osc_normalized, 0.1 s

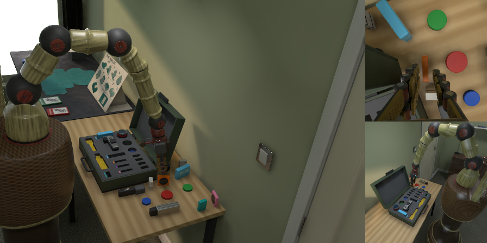R 607 -139 100, 16 -7 -98, -42 -91 0, 25. Base. Camera -272 -1371 1209, 54 69 -48, 82 -57 10

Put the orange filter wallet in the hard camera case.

[0.005, 0.006, -0.003, 0.000, 0.000, 0.000, 0.62, 0.000, 0.000, 0.000]
